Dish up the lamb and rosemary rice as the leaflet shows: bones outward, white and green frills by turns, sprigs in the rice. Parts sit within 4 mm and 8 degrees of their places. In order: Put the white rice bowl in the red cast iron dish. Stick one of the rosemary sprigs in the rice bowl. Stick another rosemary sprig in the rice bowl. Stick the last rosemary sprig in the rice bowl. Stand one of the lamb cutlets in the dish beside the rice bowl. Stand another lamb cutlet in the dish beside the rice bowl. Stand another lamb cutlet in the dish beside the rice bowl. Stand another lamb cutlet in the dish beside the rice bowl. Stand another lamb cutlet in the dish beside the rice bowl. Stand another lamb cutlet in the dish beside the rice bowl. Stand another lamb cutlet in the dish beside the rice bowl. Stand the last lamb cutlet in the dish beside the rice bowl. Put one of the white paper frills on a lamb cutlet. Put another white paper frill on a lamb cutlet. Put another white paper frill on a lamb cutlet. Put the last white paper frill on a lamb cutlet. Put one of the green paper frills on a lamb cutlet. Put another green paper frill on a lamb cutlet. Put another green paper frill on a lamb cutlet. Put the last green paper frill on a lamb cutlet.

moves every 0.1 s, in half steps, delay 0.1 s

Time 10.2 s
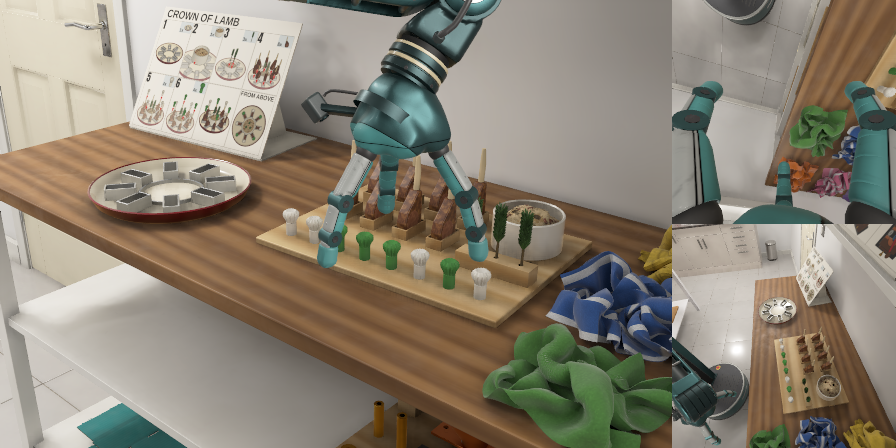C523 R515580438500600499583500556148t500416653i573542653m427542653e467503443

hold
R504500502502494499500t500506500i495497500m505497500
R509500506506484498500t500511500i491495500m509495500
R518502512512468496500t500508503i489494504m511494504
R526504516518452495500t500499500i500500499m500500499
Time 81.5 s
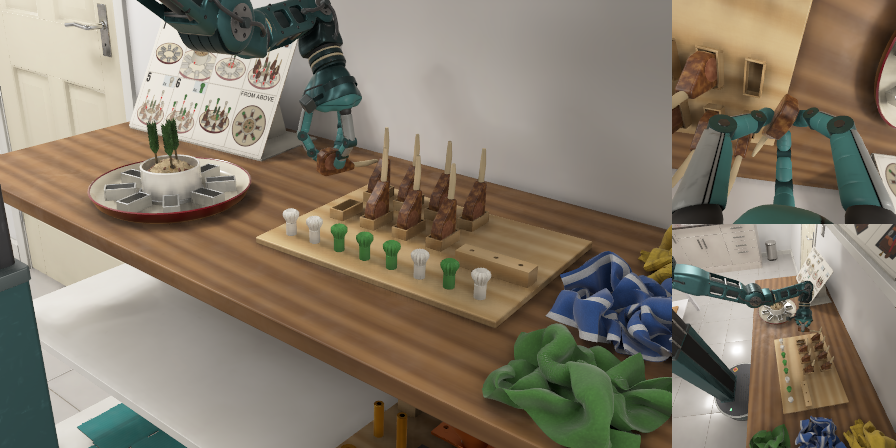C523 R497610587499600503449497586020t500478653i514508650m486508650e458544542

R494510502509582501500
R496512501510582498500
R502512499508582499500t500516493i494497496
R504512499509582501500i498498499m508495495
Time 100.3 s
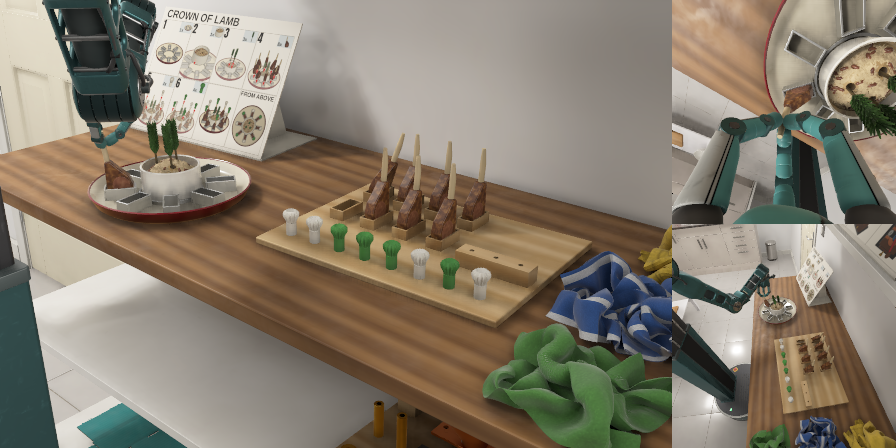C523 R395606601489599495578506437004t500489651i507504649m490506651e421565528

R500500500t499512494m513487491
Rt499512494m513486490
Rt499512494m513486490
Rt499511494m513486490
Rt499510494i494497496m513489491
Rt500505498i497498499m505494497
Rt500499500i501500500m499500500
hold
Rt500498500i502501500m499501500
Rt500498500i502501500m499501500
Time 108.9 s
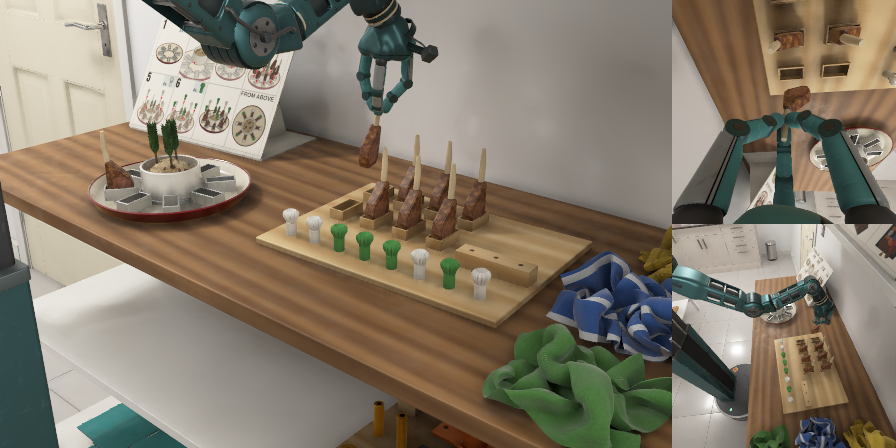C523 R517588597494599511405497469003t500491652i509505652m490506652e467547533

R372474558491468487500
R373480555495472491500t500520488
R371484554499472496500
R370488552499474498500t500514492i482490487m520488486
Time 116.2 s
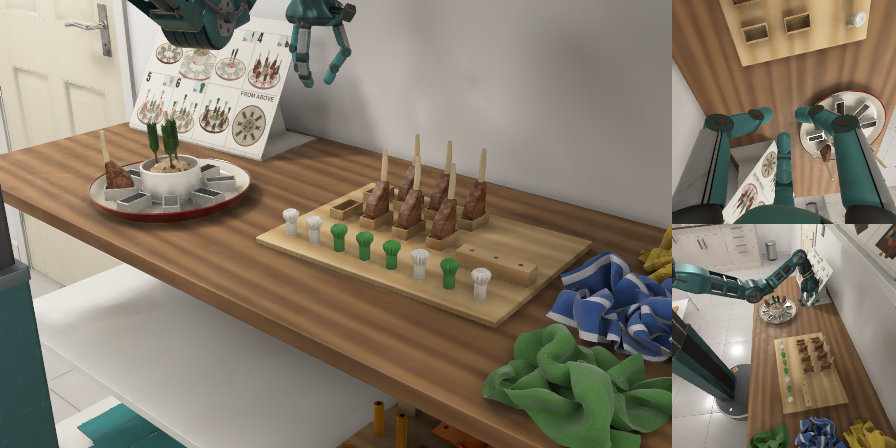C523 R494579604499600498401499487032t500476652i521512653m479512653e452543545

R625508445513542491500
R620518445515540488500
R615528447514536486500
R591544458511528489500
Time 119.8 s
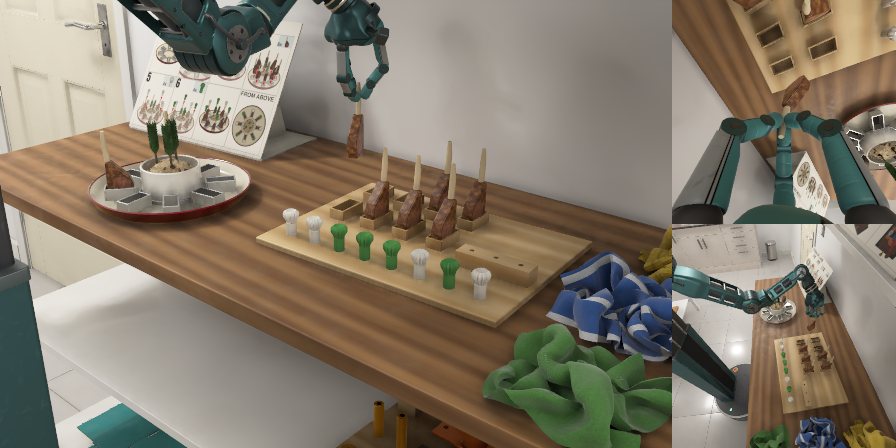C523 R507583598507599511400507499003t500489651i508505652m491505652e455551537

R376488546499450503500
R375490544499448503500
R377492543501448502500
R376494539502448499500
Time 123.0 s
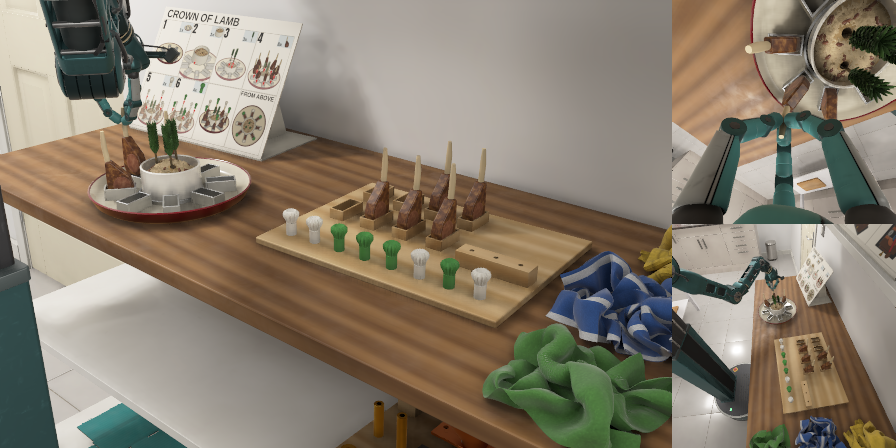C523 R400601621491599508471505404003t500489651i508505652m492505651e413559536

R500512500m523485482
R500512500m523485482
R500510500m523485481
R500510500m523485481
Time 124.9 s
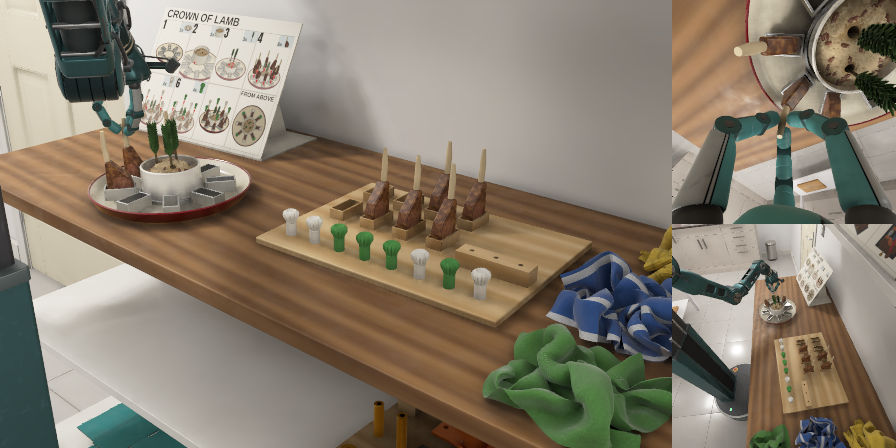C523 R400606621491599508471505404012t500485651i511507651m488507651e413559535

Ri502501501m499501501
Rt500500501i502501501m498501501
Rt500499501i502501501
Rt500498500
R500490500t500494500i505503500m495503500
R500474500t500492500i507504500m493504500
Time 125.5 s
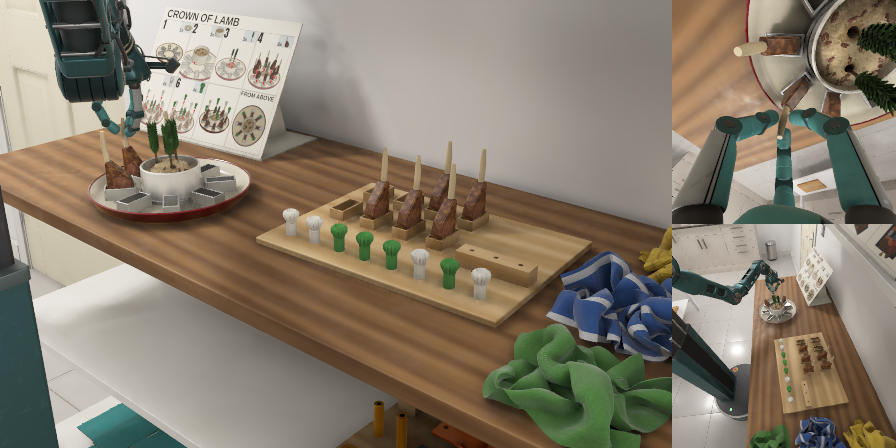C523 R400606621491599508471505404016t500483652i514508652m486508652e413559535

R503456501501502502500
R504444500499506503500
R512442498499514509500i502501500
R524450495500526517500
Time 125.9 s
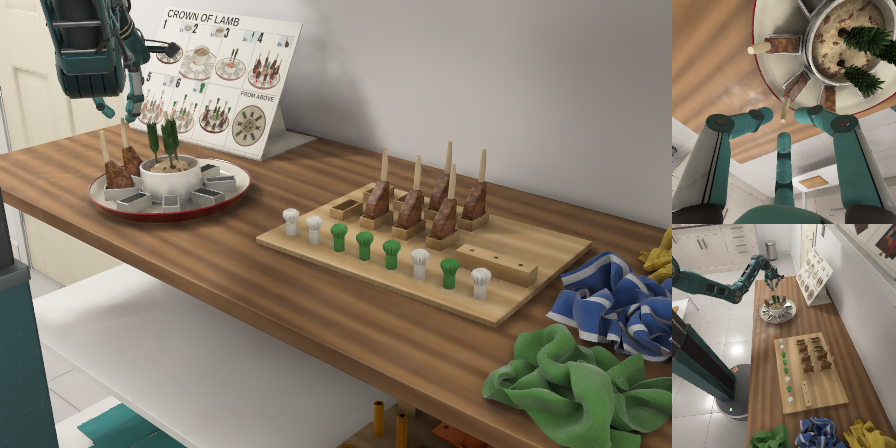C523 R400596621490599508468505405031t500476653i520512652m480512652e413558536

R538462492498540529500
R548466490498552539500
R555472487498560544500
R557480487498566546500
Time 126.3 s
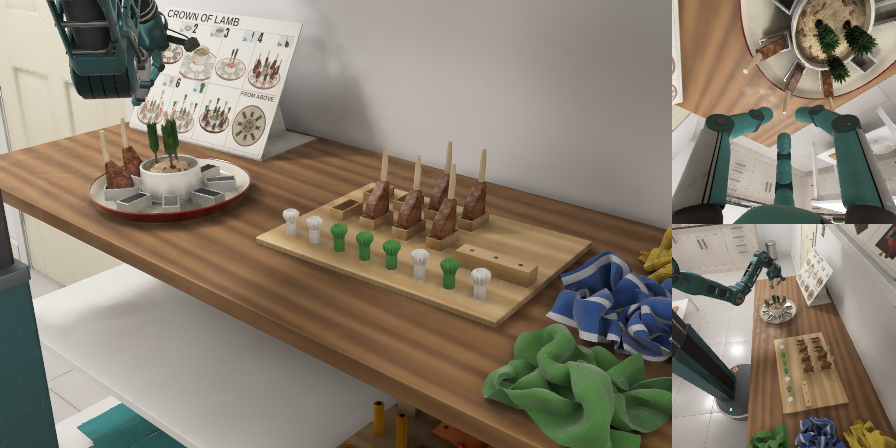C523 R408588619471595514441495419032t500476653i521512652m479512652e418559536

R557486487496568546500
R557490487496566546500
R558494484496566545500
R558496484496568545500
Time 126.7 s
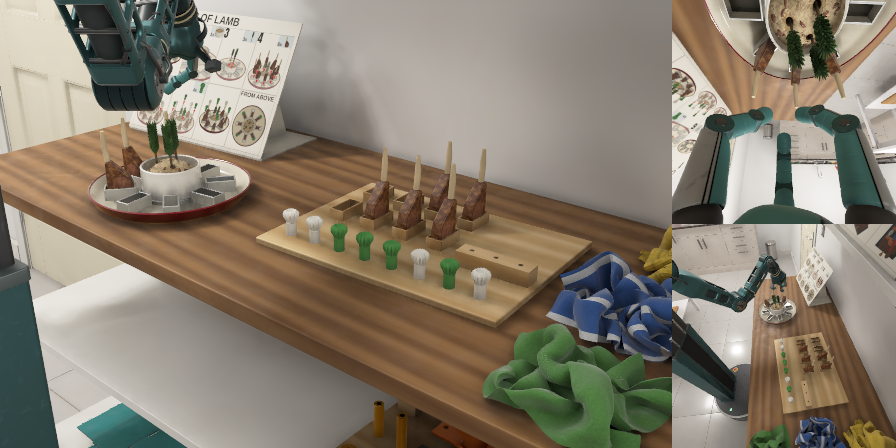C523 R419585617453582532416469454032t500476653i521512652m479512652e427562532

R558496484496568545500
R558496484496566545500
R556498485495566547500
R558500484495568547500
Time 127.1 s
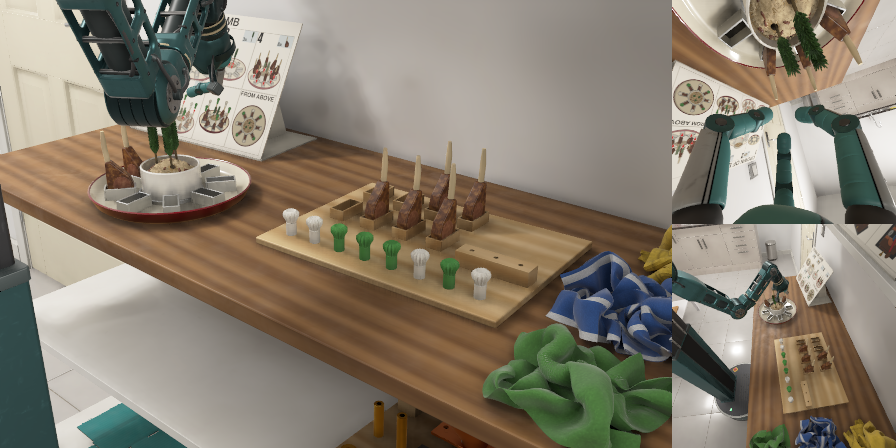C523 R431584614449567554419442496032t500476653i521512652m479512652e433566526

R558500484494568545500
R557500482494566545500
R559500481495566547500
R561500481495566547500
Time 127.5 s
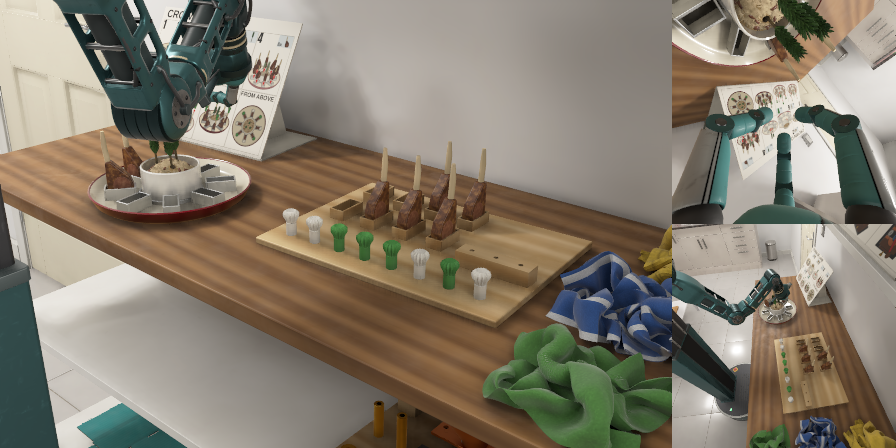C523 R443584611460554574449420531032t500476653i521512652m479512652e437569519

R560500479495566547500
R560498479494566545500
R560500479492566546500
R560500479493564548500
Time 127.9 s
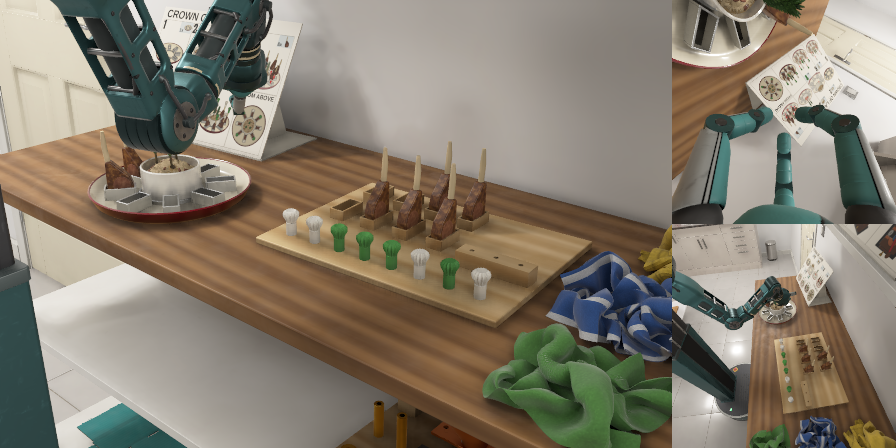C523 R456583607482547586497412548032t500476653i521512652m479512652e440571514

R562500476493564548500
R562498476493566548500
R563498475491566549500
R563500474491564549500
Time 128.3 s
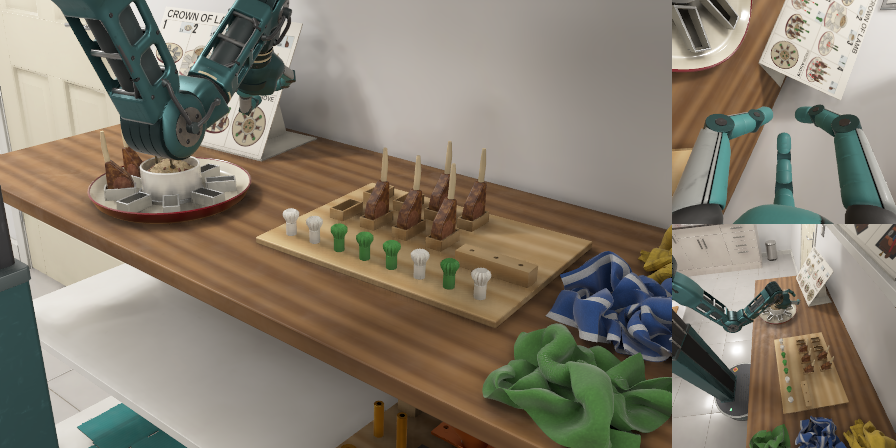C523 R469583602506550586547422541032t500476653i521512652m479512652e443572510

R565500473488564547500
R564498471488564547500
R565498468486564548500
R564498467485564549500
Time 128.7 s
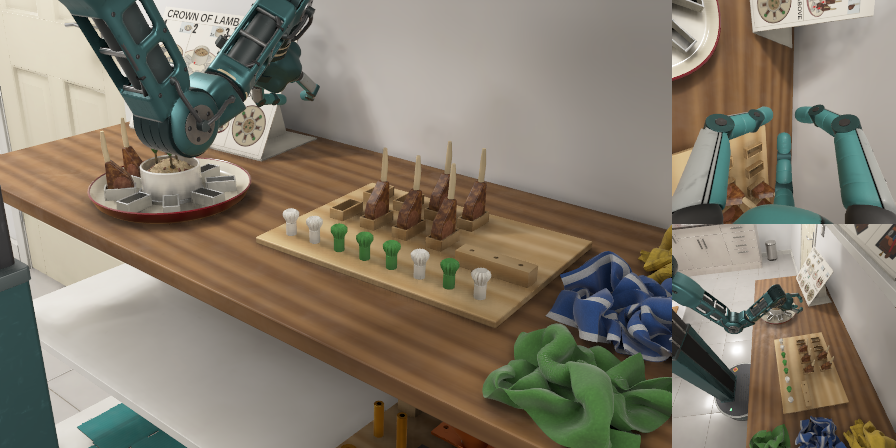C523 R483583596524562575584447516032t500476653i521512652m479512652e447571510

R566498466482564548500
R567498463481564546500
R567498461479564545500
R565498458476562544500
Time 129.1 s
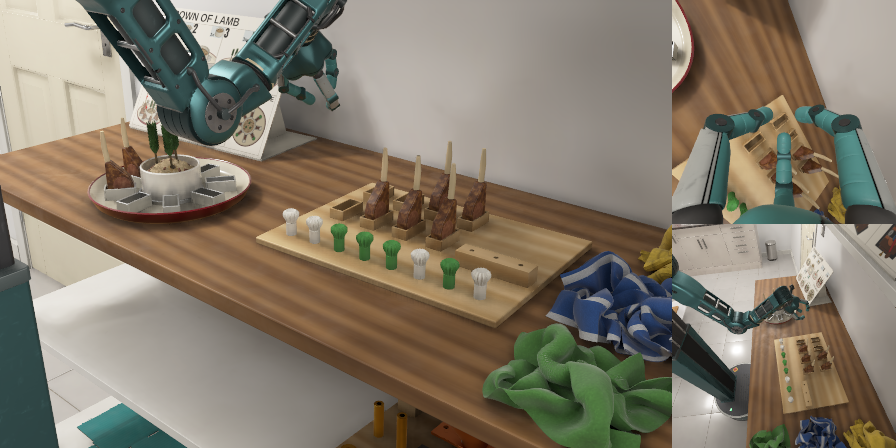C523 R497583588530579553595478479032t500476653i521512652m479512652e455567512

R564500456474562544500
R564504454472562543500
R563508452471562541500
R560514451470560539500
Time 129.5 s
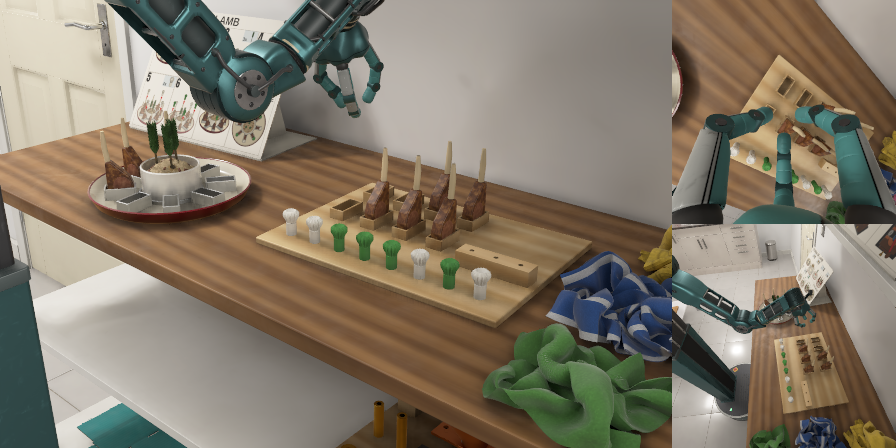C523 R509584579520595525581498441032t500476653i521512652m479512652e465561516

R553522454472554534500
R543532462476544526500
R528540472483530517500
R516542485491518510500
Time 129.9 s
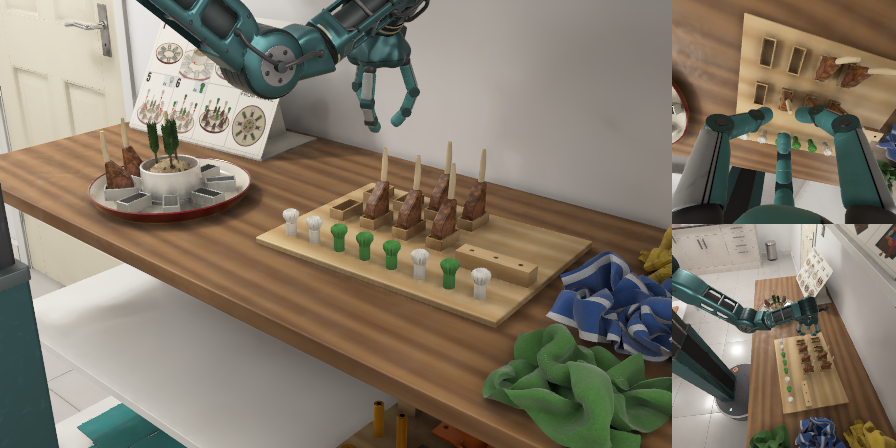C523 R519590569502600502555501417032t500476653i521512652m479512652e475553517

R506532493
R501516497
hold
hold
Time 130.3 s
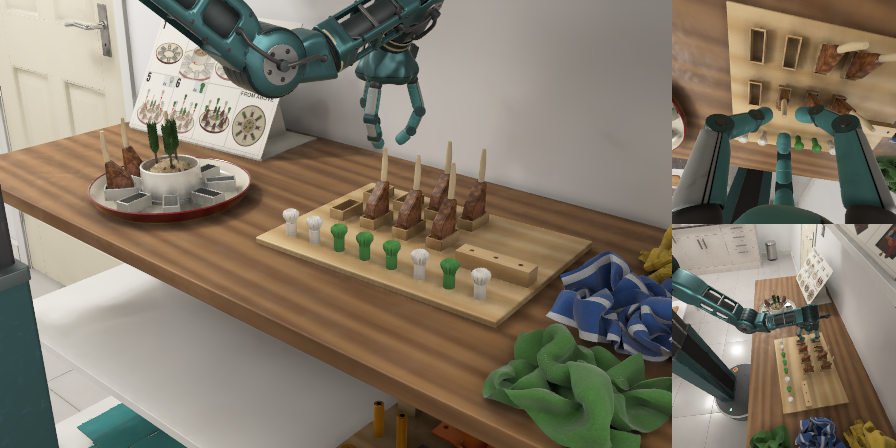C523 R520595568499600500551500414032t500476653i521512652m479512652e476552516

hold
R501518502t500505500i496498500m504498500
R501538502497500499500
R500546500t500505500i496498500
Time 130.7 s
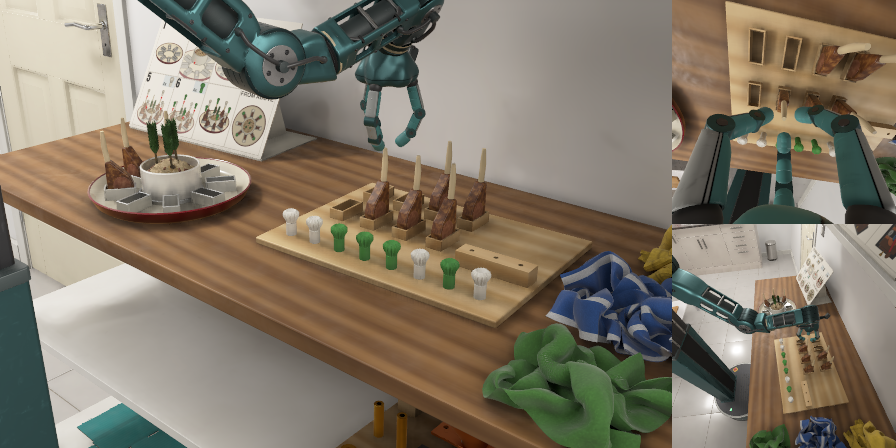C523 R520597568500600500551500414028t500478653i520511652m481511652e476553516

R500538500t500505500i496498500m504498500
R500524500t500505500i496498500m504498500
Rt500505500i496498500m504498500
Rt500505500i496497500m504498500
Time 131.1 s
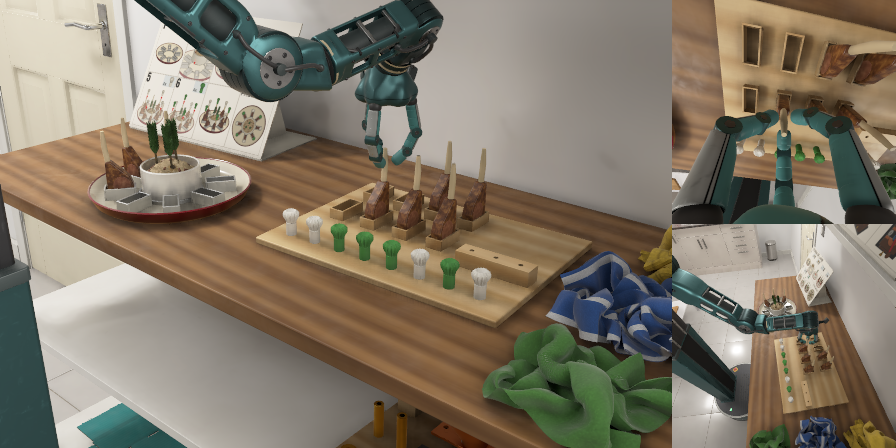C523 R520604568500600499551499414017t500485653i515509652m485509652e475554516

Rt500505500i496497500m504498500
Rt500505500i496497500m504498500
Rt500505500i495497500m504498500
Rt500501499i499499499m501499499
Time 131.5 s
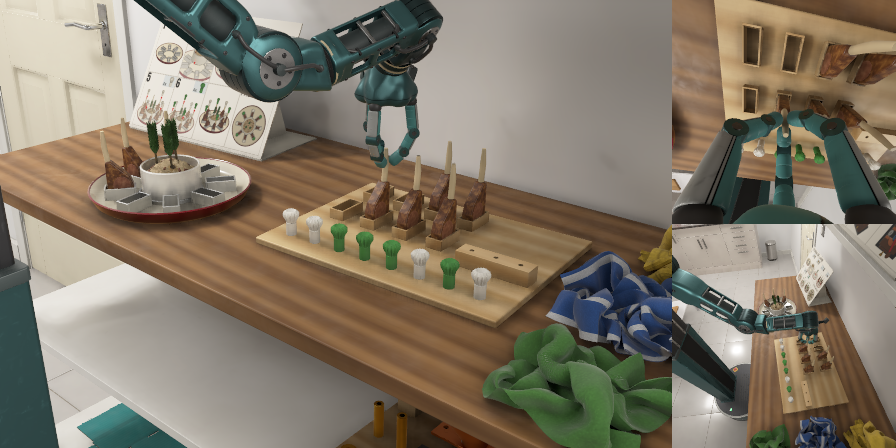C523 R520604568500600499551499414008t500490653i511507653m489507653e475554516

Rt500508495i489494493m510494494
Rt500516490i480488485m520489486
Rt500521487i474485480m526485481
R500496500i475486482
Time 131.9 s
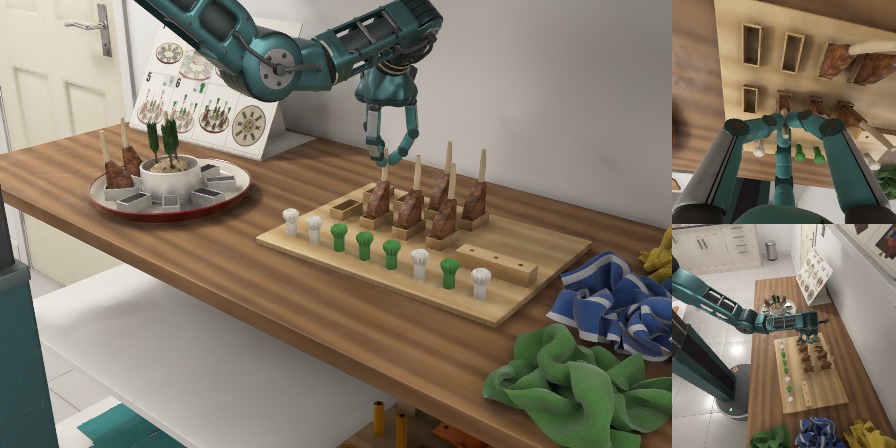C523 R520604568500600499551499414004t500492652i509505652m490506652e475554516

R500480500m524486482
R498464501t500518489
R493454503502492495500
R484456508504482488500
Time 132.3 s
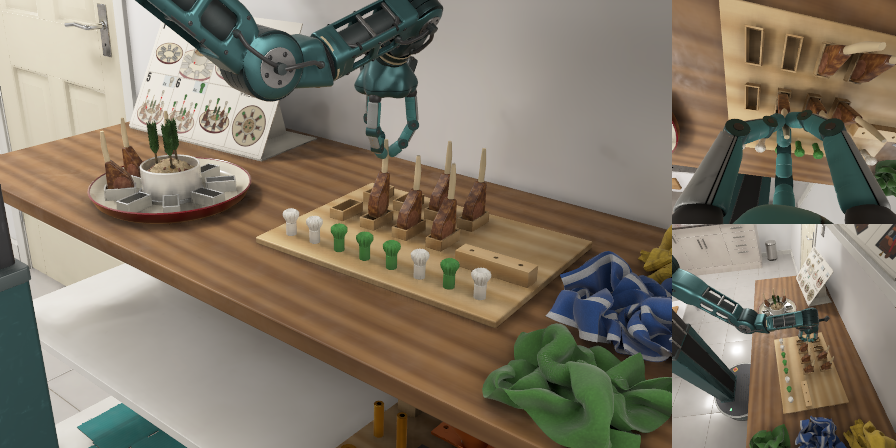C523 R520599568501600499551499414003t500493651i509505651m490506651e475553516

R470470516508466476500
R460486524509452467500
R454502526510440460500
R455510528509434456500
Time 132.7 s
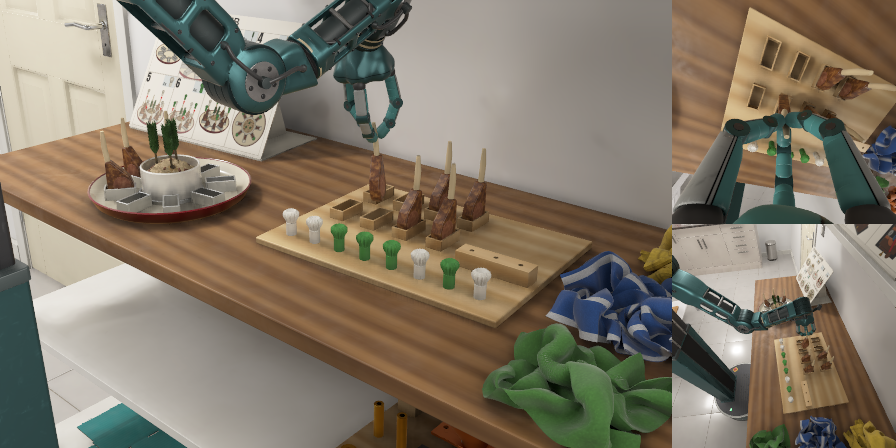C523 R514594572519598507572492431003t500492651i509505651m490506651e469558516

R456518525508432454500
R460518524505430453500
R462518523502430454500
R464516523500430455500
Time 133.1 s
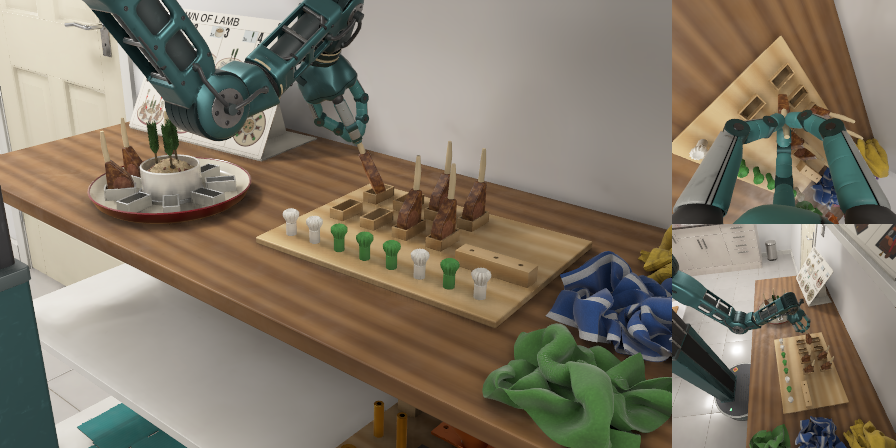C523 R506597577541587527590467470003t500492651i509505651m490506651e457566513

R467514519495430455500
R468512517493430455500
R467510515492428456500
R469510514488428458500
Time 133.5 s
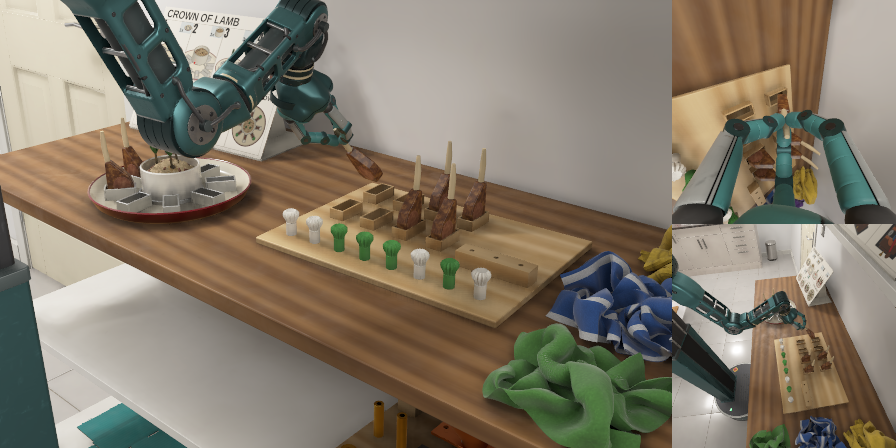C523 R500600582548574547578440515003t500493651i509505651m490506651e448571510

R470506512484430459500
R470504512482430460500
R470502512479428461500
R469500510475428463500
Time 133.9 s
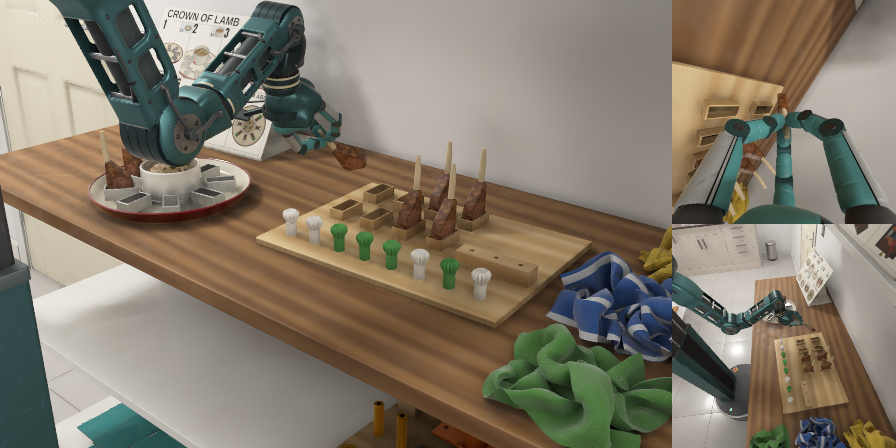C523 R493601585541567562540426554003t500493651i509505651m490506651e443573507

R469498508474428465500
R466498507473428468500
R466496507471428468500
R466492507468428472500
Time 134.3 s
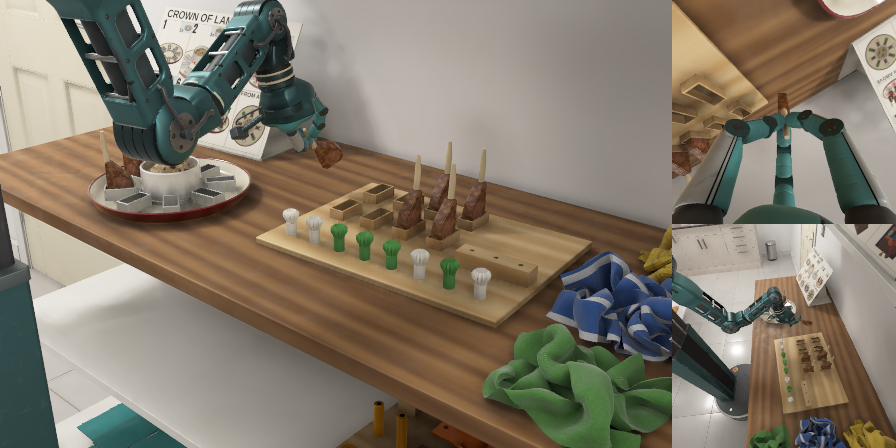C523 R487601586524572565489435575003t500493651i509505651m490506651e441573508

R464488506466426472500i475487482m525487481
R461488504465426475500
R459486505465426477500
R456484504466428479500i475487482m525487482
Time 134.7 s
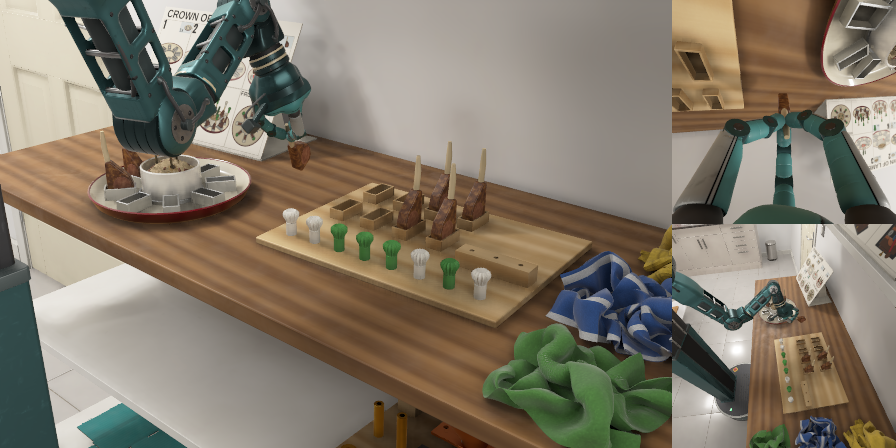C523 R478599587507584554440460569003t500492651i509505651m490505651e440572513

R455482505467426481500i475487482m525487482
R452482504466426483500i475487482m525487481
R450480504468424483500i475487482m525487481
R448480505470424484500i475487482m525487481
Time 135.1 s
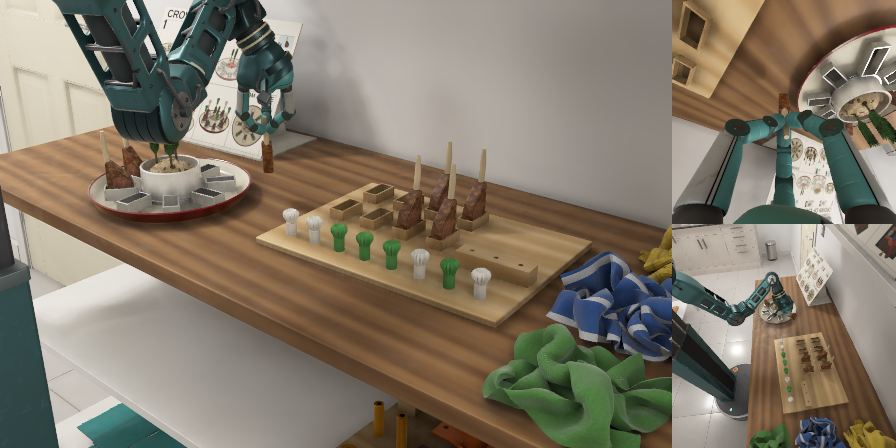C523 R469595587495594533408483536003t500492651i509505651m490505651e438570518

R445480506473422485500i475487482m525487481
R442480505475422486500i475487482m525487482
R440484506480422486500i475487482m525487482
R440490506482424488500i475487481m525487481
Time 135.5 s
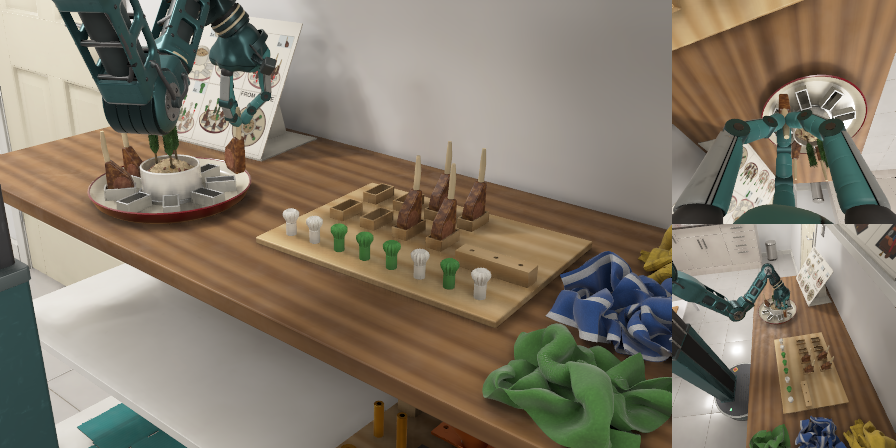C523 R457592588494599510401496484003t500492651i509505651m491505651e433568523

R446504506487434490500i475487481m525487481
R457518506493450492500i475487482m525487481
R474532504496470495500i475488482m525487481
R487536501497486499500i475488482m525487481
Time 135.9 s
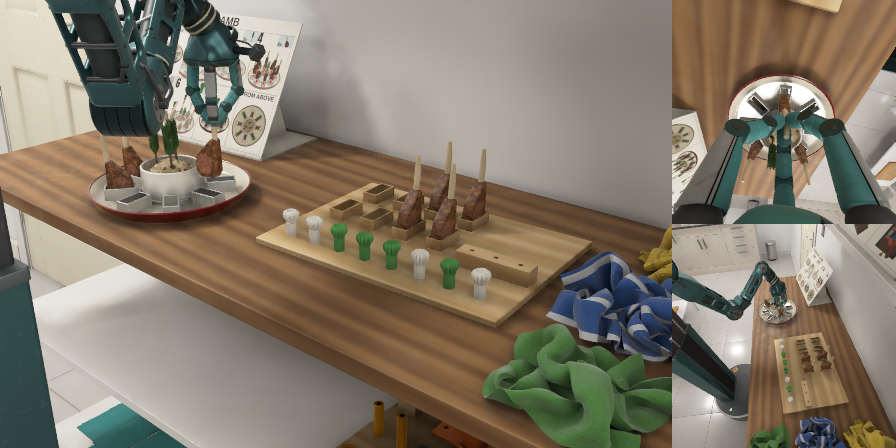C523 R447593589500600500417500445003t500492651i509505651m491505651e429569522

R497524499i475488482m525487481
Ri475488482m525487481
R500502500i475488482m525487481
Rt500517489i475488482m525487481
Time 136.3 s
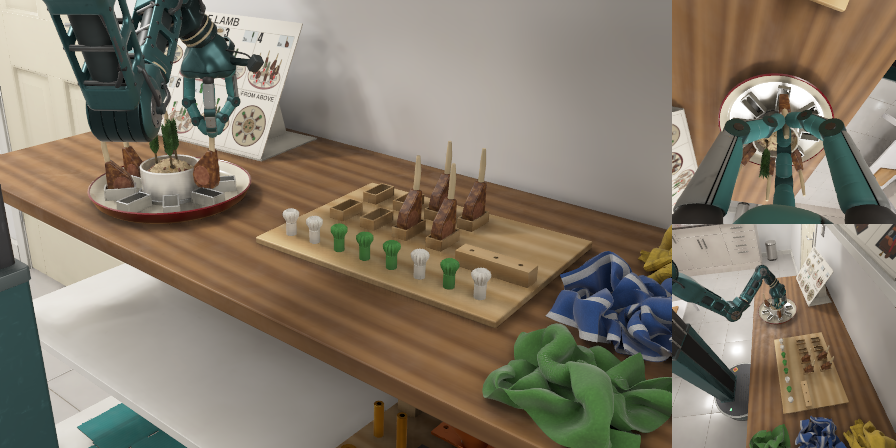C523 R446597589500600500419500442003t500492651i509505651m491505651e428570520

R500500500500498500500i475488482m525487481
R500502500499496503500i475488482m525487481
R503504501500494504500i475488482m525487482
R503508501500496504500i475488482m525487482
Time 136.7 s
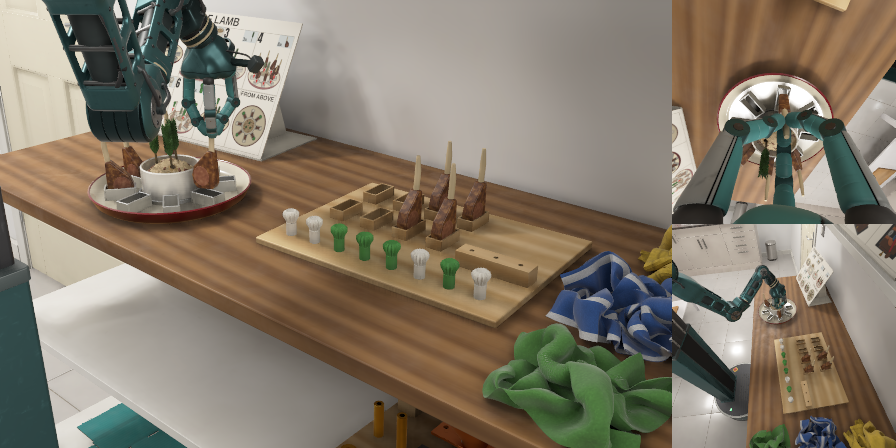C523 R446598589499600499420498440003t500493651i509505651m491505651e428570520

R502510499i475488482m525487482
R500512500i475488482m525487482
R500512500i475488482m525487481
R498512501i475488482m525487481
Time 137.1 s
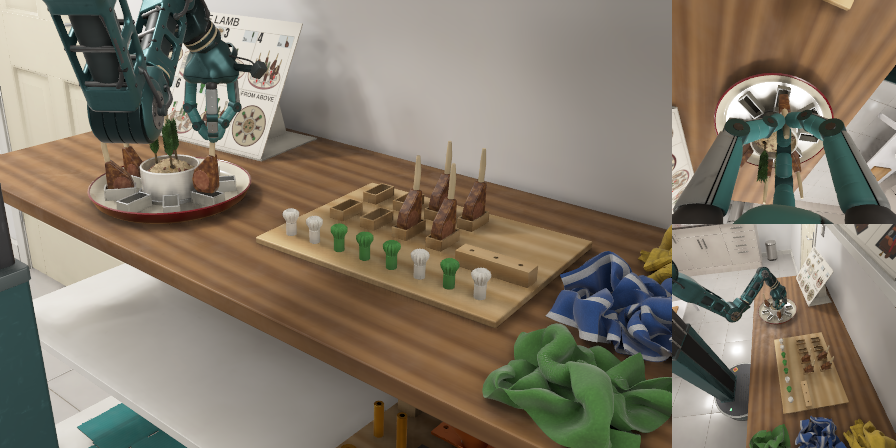C523 R447600589497600499420497439003t500493651i509505651m491505651e428570520

R500512500i475488482m525487481
R499514498t500517490i475488482m525487482
R500500500i475488482m525487482
Ri475488482m525488482
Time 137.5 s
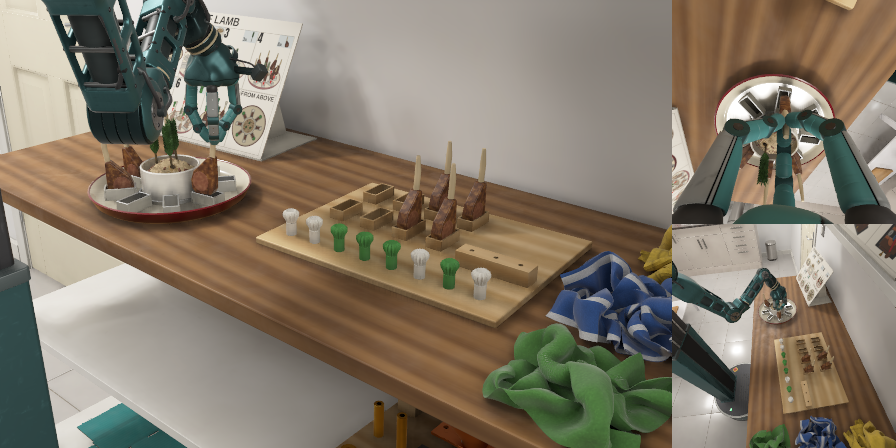C523 R447601589498600500420498439003t500492651i509505651m491505651e428570519

Ri475488482m525487482
Ri475488482m525487481
Ri475488482m525487481
Ri475488482m525487481
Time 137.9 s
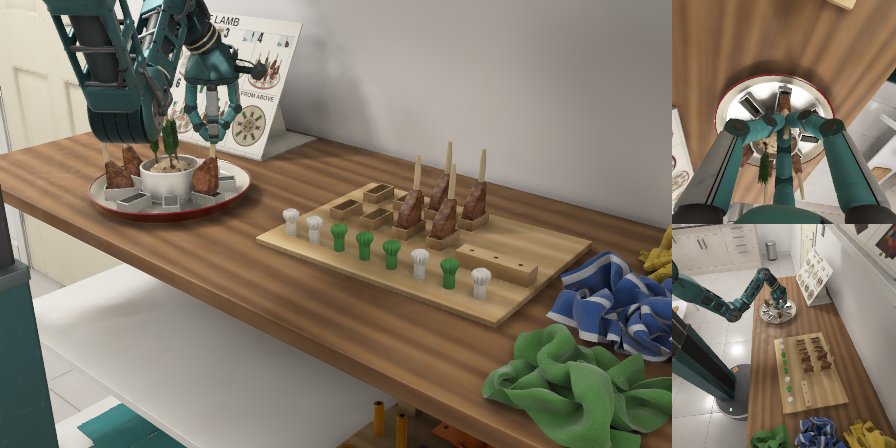C523 R447601590497600499420497439003t500492651i509505651m491505651e428570519

R497496499i475488482m525487481
R497488499i475488482m525487481
R500482500i475488482m525487481
R500486500i475488482m525487481
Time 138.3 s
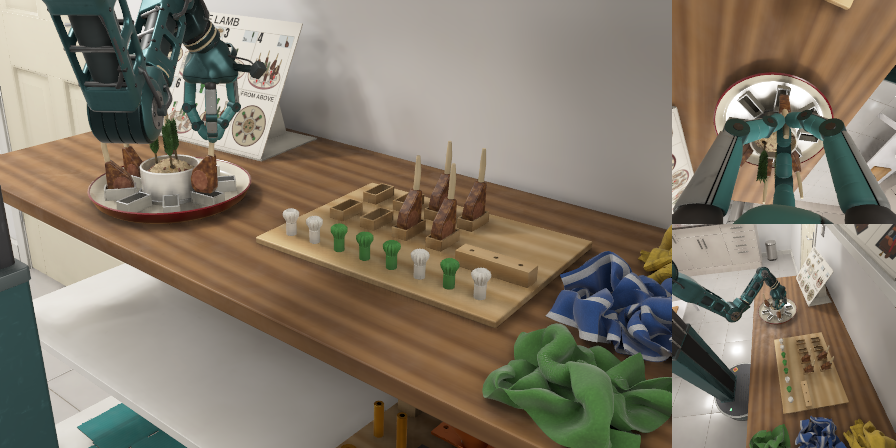C523 R446599589497600499420497439003t500492651i509505651m491505651e428570520

Ri475488482m525487481
Ri475488482m525488481
Ri475488482m525488481
R503500501500504500500i475488482m525488481
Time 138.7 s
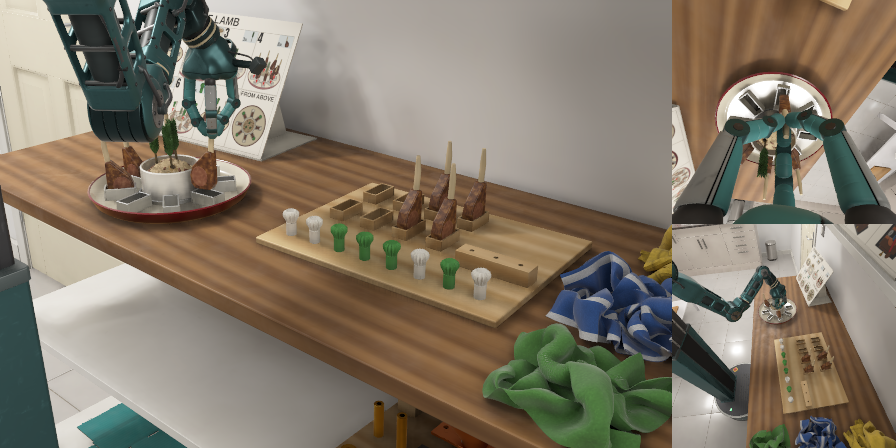C523 R446598589497600499420497439003t500492651i509505651m491505651e428570520

R504504500499514498500i475488482m525488481
R504506499500520496500i475488482m525488481
R502510499i475489482m525488481
R499512498i475489482m525488481
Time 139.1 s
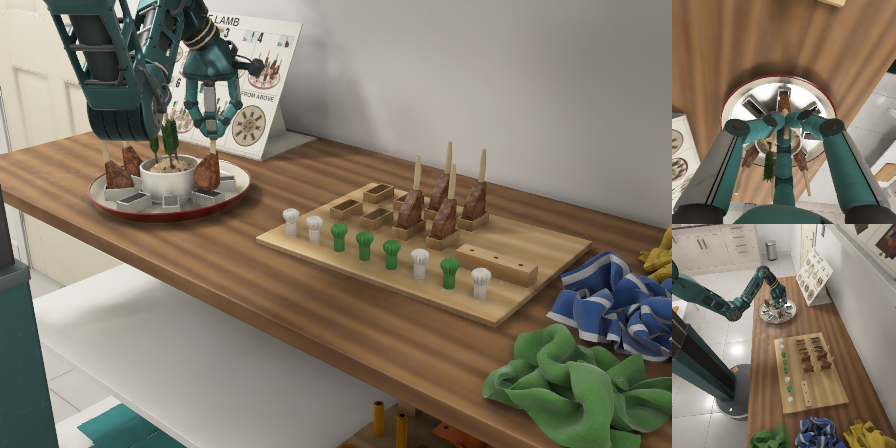C523 R447599589499600500415499447003t500492651i509505651m491505651e428569521

R500512500i475489482m525488481
R500512500i474489482m525488481
R500512500i474489482m526488481
R499512498i474489482m526488481
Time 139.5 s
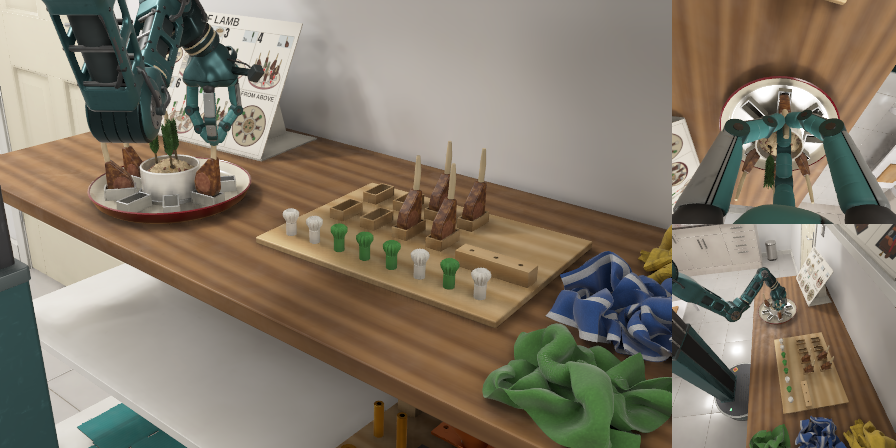C523 R447601589499600499415499447003t500492651i509505651m491505651e428570520

R500510500i474489482m526488481
R500512500i474489482m526488482
R500512500i474489482m526488482
R500512500i474489482m526488482
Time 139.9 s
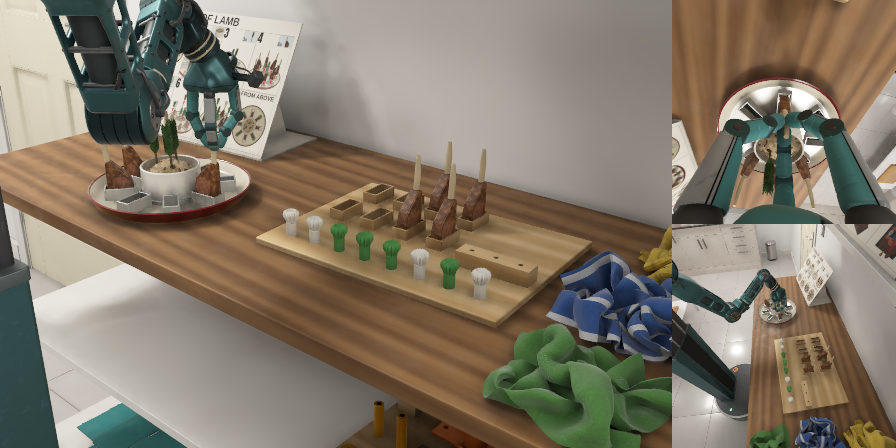C523 R447604589499600499415499447003t500492651i509505651m491505651e428570519

R500512500i474489482m526488481
R500510500i474489482m526488481
R500506500500500500500i474489482m526488481
Ri474489482m526488481
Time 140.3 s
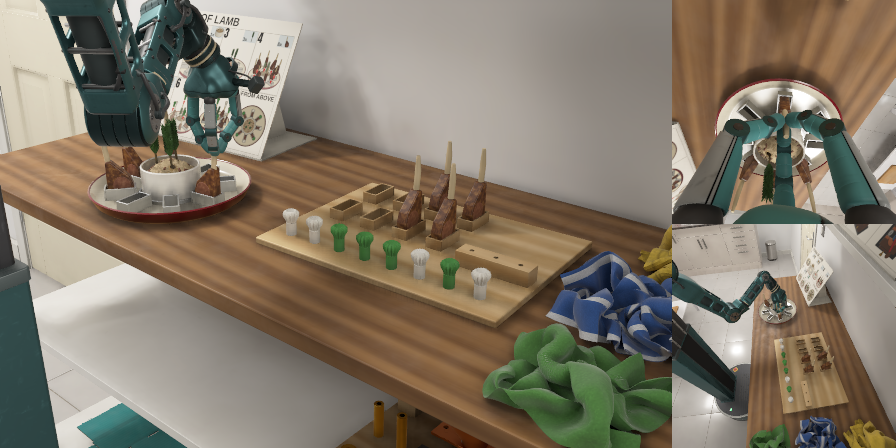C523 R447606589499600499415499447003t500492651i509505651m491505651e428571518

Ri474489482m526488481
Ri474489482m526488481
Rt500509495i486494492m514493492
Rt500500501i499500500m501500500
Rt500499500i501500500m499500500
Rt500499500i501501500m499501500
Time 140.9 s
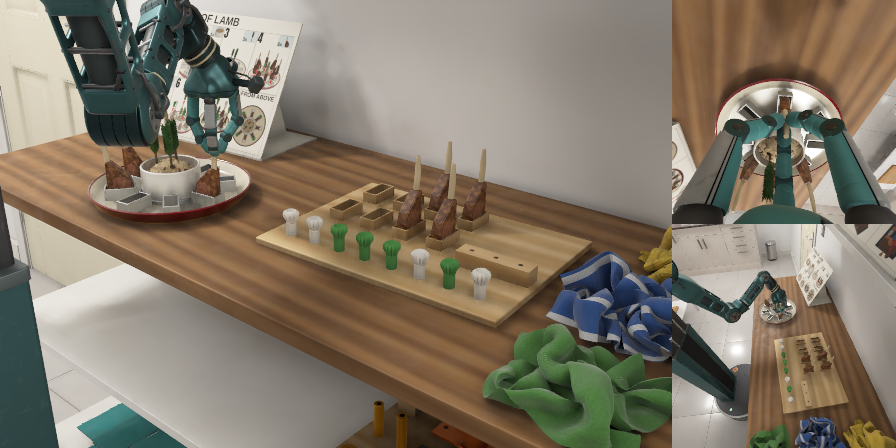C523 R447606589499600500415499448005t500491652i510506652m489506652e428571518

Rt500498499i501501499m499501499
Rt500497499i502501499m498501499
Rt500496499i503502499m497502499
hold
Rt500497501i501501501m499501501
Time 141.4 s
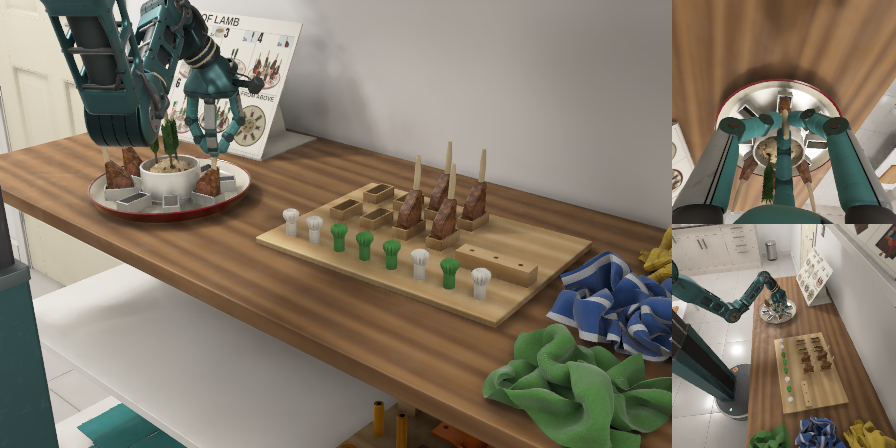C523 R447606589499600499415499448011t500488651i513507651m487507651e428571518

Rt500497501
Ri500500501
R500500500t500498501i501500501m500500501
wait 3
R500484500t500495500i505503500m495503500
R500466500t500493500i506504500m494504500
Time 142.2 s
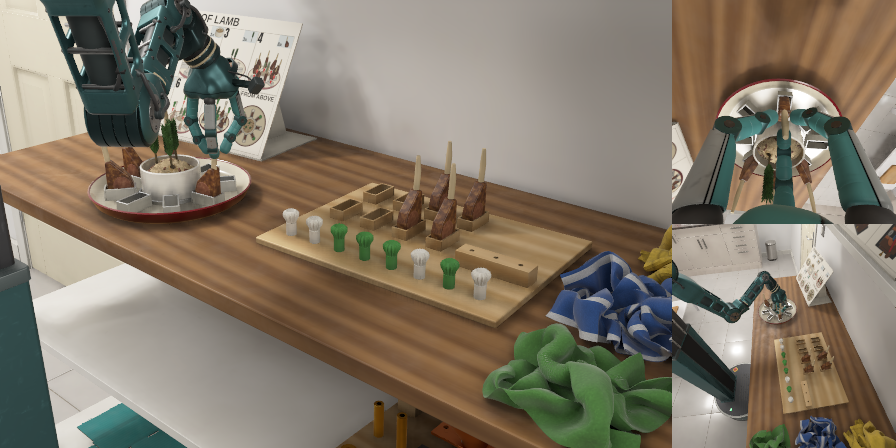C523 R447606589499600499415499448017t500483653i515509653m485508653e428571518

R504448500500502500500
R511440496498504501500
R531436490497512499500
R554440484496522500500
